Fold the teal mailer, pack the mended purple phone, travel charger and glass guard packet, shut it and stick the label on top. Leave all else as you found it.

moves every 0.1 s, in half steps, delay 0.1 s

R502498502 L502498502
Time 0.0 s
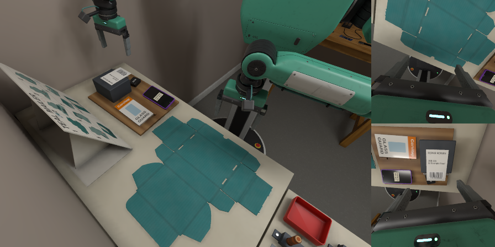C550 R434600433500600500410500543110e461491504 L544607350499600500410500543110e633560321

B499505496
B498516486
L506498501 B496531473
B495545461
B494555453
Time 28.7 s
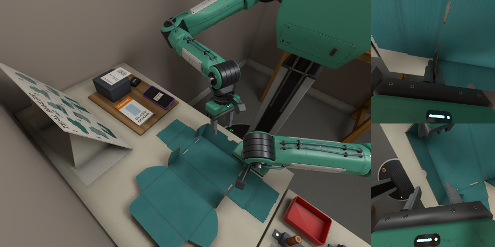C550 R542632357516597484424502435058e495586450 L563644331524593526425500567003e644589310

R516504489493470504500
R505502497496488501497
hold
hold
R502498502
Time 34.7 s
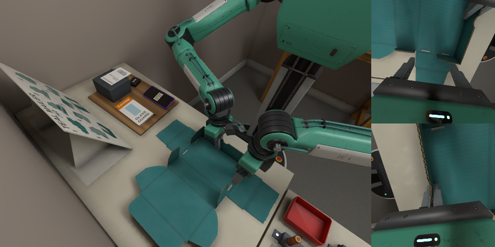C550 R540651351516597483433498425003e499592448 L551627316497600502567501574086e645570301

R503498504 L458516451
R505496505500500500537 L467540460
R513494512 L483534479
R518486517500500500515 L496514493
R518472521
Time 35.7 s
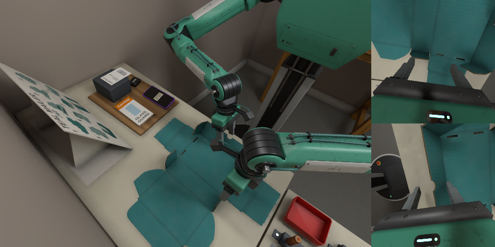C550 R547639353521595479433498426062e498591449 L541631306497600503567500574086e637569304

R542496465487500486500
R518498486495500495500
hold
hold
hold
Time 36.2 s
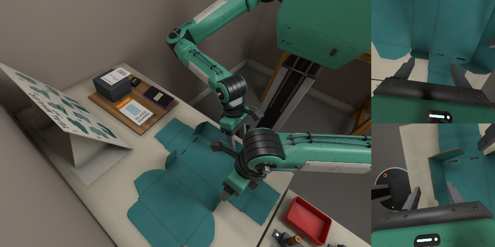C550 R555636346530591471433498426062e501594446 L541631306497600503567500574086e637569304

hold
L500498500
L500498498
hold
hold
hold
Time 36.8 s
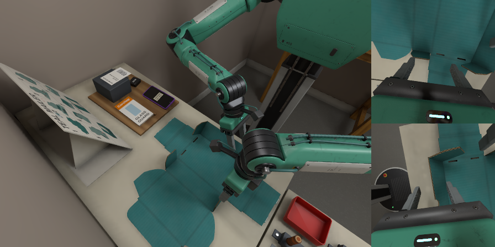C550 R555636346530591471433498426062e501594447 L541631305497600503567500574086e637569305

R498516490
R494534481
R495548485e511510492
R497550495500502500494
R497542496
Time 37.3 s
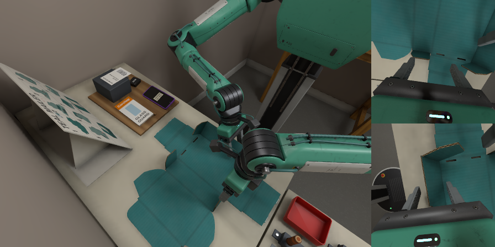C550 R553645343530591471433499426059e503596446 L541631305497600503567500574086e637569305

R497532495500500500485 L500500500
R491516487 L491506487
R487506484500500500476 L481514477500502500500
R484498483 L481522475
R490504490500500500490 L486532482
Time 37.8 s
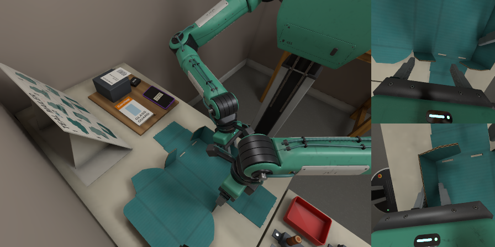C550 R551649340530591470433498426021e504597444 L538633302497600503567500574086e634569306

R495502495500500500490 L494538493
R500502498500500500491 L505536503
R502500502502500500494 L513522512
L518508517
L518492521
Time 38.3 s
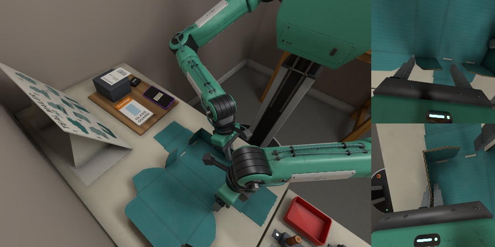C550 R550650339530591471433498426003e504597443 L538641302497600502567500574086e633573308

R500500502500500500495 L521484522
L524480526e516490487
L526482527
L531484531
L533490534
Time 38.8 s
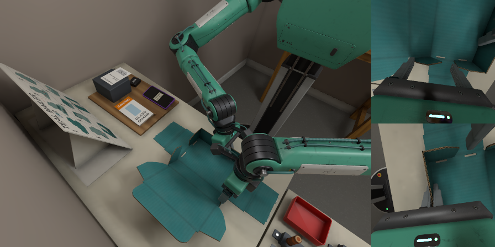C550 R550650340531591471434498425003e504597443 L543636307496600501567502574088e639571304

L535498534
L534506536
L533516534
L531522531
L522522520
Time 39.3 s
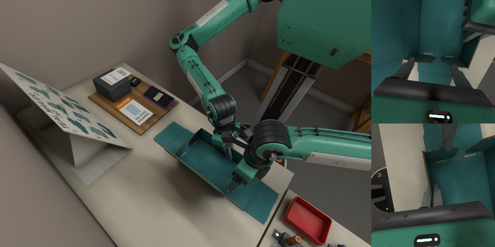C550 R550650340531591471434498425003e504597443 L550634315495600500567503574086e646573302

hold
hold
L507518507505500495497
L508518509503500495493
L510518508
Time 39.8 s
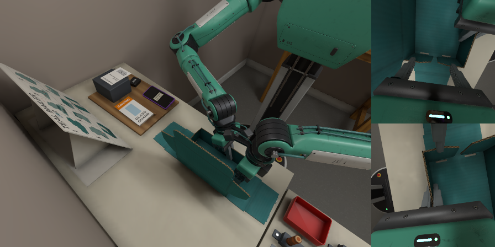C550 R550650340531591471434498425003e504597443 L551635316495600502567502574079e646573302

R498498498500504500521
hold
L507516505
hold
R500494502500500502506
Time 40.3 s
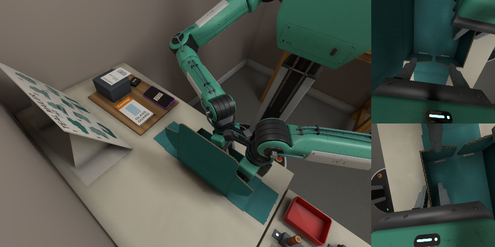C550 R550650339531591471433499426024e504597443 L552635316496600502567501574078e646573302

R490468512501496504500
R476438523506492507508
R455414538513494512500
R438412547519504514500
R411432557523532514500
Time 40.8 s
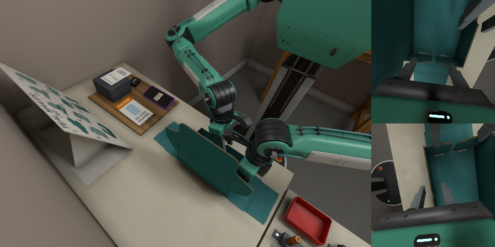C550 R543637345526594477435499424038e499591444 L552635316496600502567501574078e646573302

R386460564527560511495
R369484567528578507500e471464557
R364496566526588505493
R366508564524592505500
R370522561522594506489
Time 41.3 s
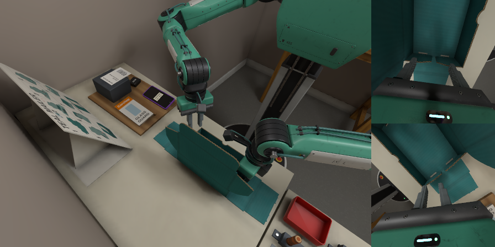C550 R508630363507599491402506483026e490579459 L552635316497600502567501574078e646573302

R372536554518594507500
R381548547514590507494
R401548536509576506500
R428538527507558507500
R462522514503532504500
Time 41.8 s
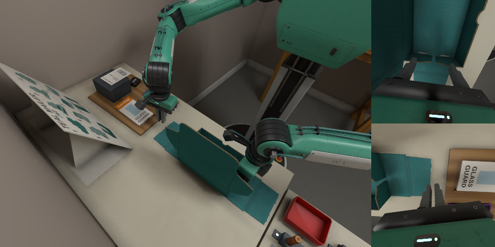C550 R482640374500600500413500549008e490580466 L552635316497600502567501574078e646573302

R489506504500512502500
hold
hold
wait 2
R502498498
R503498495
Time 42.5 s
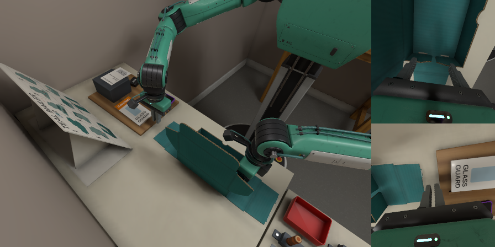C550 R478642375499600501418498558008e491581466 L552635316497600502567501574078e646573302

hold
hold
hold
R502528500e503504493
R504554497498500498500
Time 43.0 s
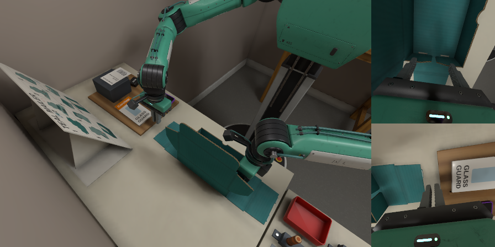C550 R478642375499600501418498558008e491581466 L552635316497600502567501574078e646573302

R505556497
R509536494
R518516486
R525500481500500498500
R523476483494498493500
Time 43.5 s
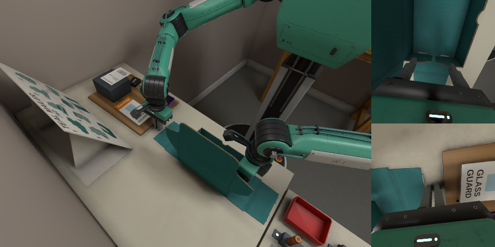C550 R480652373500600500418499558007e493584464 L552635316497600502567501574078e646573302

R516452489489500488500
R519440484487500486500
R523448483487498486500
R504476499497498495500
R479504518505500505500
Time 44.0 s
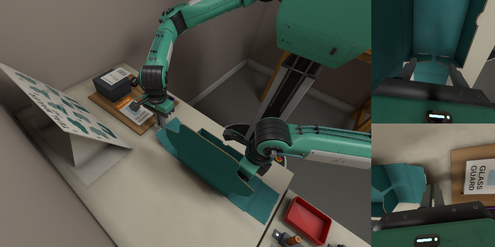C550 R484642370509599492419511557007e492583466 L552635317497600502568501574078e646573302

R474536524508500511500
R486550513506500509500
R509542494
R525518481500500500500
R523504483
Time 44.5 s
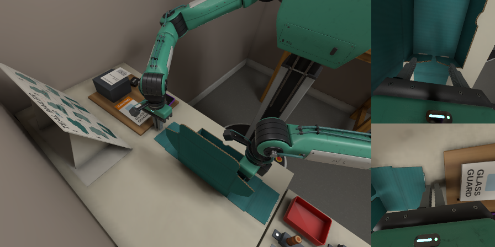C550 R481651372503600497418504557008e493585465 L552635317496600502567501574078e646573302

hold
hold
hold
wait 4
R486506513503500504500
R478512521506500507500e494492501
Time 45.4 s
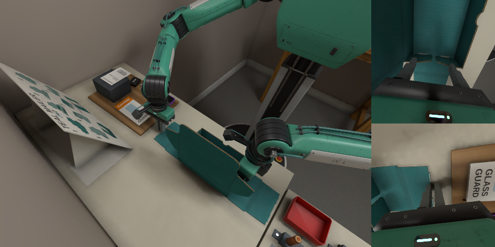C550 R483651371504600497418505557008e493586464 L552635317496600502567501574078e646573302

R491510508506500507500
R512498489503500504500
R518476486497500495500
R514452489489500488500
R518440486487500484500
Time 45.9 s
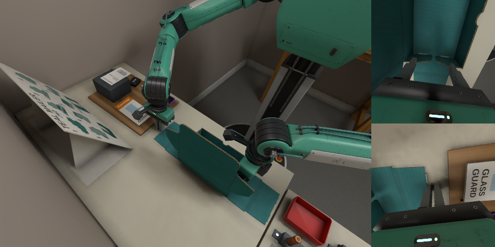C550 R482650372502600499418503558007e492584465 L552635317497600502567501574077e646573302

R521450483487498486500
R502476500497498496500
R479504518506500507500
R474534522508500511500
R486552513506500509500
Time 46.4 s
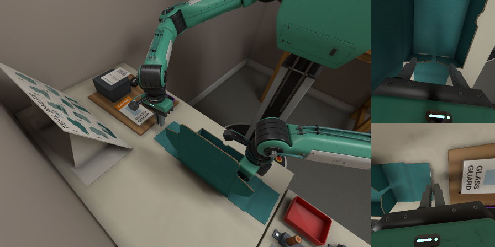C550 R482643372507600495418508557008e491582466 L552635317496600502567501574078e646573302

R511542494503500504500
R524518479500500500500
R523502481498500498500
hold
hold
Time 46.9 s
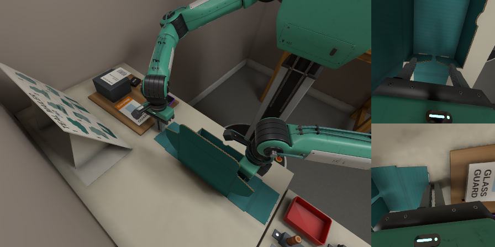C550 R483651371504600497418505557008e493585464 L552635317496600502567501574078e646573302

hold
R489498508505500505500 L506518501
R479498518508500509500 L506520501
R484506513506500507500 L506522501
R495514505 L506524501
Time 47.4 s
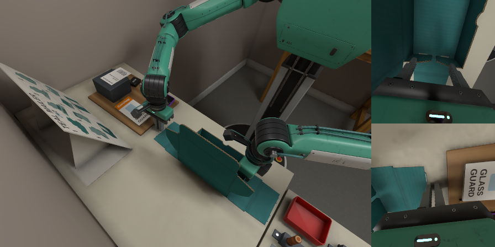C550 R481651373501600499418501557008e493585464 L552635317496600502567501574077e646573302

R507514494
R512506489
R518506486
R521506483 L505524503502500498500
R520506486
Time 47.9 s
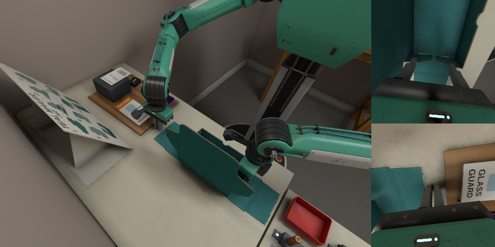C550 R481652373499600501418499557006e493585463 L552635317496600502567501574077e646573302

hold
hold
R511502492
R511498492
R511492492e497492495
R509486492 L506524501
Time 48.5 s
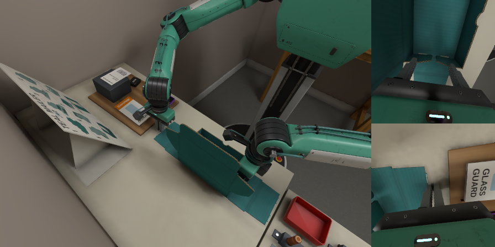C550 R482652372499600501418499558006e493585462 L552635317497600502567501574077e646573302

R511478492495498495500
R513476491492498491500
R514472491492498489500
R516468489489500488500
R520464486489500486500
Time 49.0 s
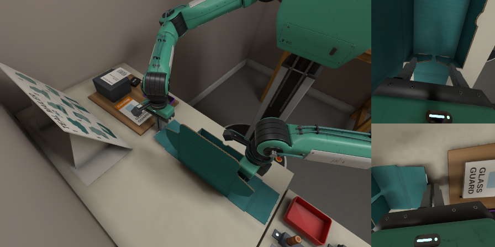C550 R483647371503600497418504557006e492583465 L552635317496600502567501574077e646573302

R520466486489498486500
R500484502497498496500
R479506518506500507500
R476536521511500512500
R486552513508500509500
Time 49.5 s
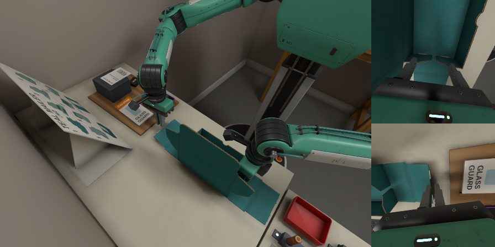C550 R482643372507600494418509557008e491582466 L552635317496600502567501574077e646573302

R509544494
R522520479498500500500
R523504481
hold
R502498500
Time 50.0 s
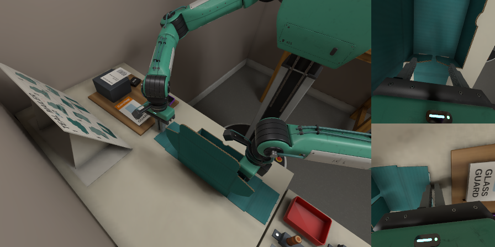C550 R483651371503600497418505557008e493585464 L552635317496600502567501574077e646573302

hold
hold
hold
R489498508505500503500
R477498519507500507500
R483506516506500507500
